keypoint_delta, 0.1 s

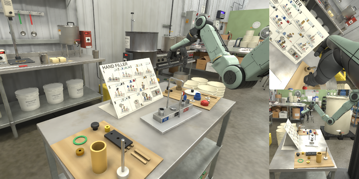R 266 183 940, 7 99 9, -80 0 60, 49, tips 20 7 149, 20 99 147, 8 52 90, -14 49 80. Base. Camera 437, 1 36 93, 100 -3 0

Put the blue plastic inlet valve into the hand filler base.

R521545499496498526510498500t500510488i502491484m500500499r500500500 B500500500
